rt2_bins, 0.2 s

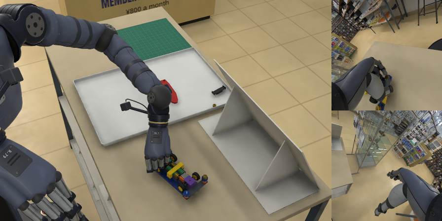R 473 -189 468, 0 0 -100, 100 0 0, 96, tips 15 -12 123, 21 106 124, 4 106 125, -13 107 122, -28 104 102. L 433 247 33, 0 0 -100, -35 94 0, 5, tips 20 -33 106, 19 -61 107, 7 -44 74, -10 -41 66, -22 -40 59. Base. Camera 789 -417 1010, -30 65 -70, 91 42 0

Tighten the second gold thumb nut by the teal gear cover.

0 128 128 128 128 128 128 0 128 128 128 128 128 128 128 128 128 128 128 128 128 128 128 128 128 128 128 128 128 255 127 123 127 129 134 126 128 128 128 128 128 128 128 128 128 128 128 128
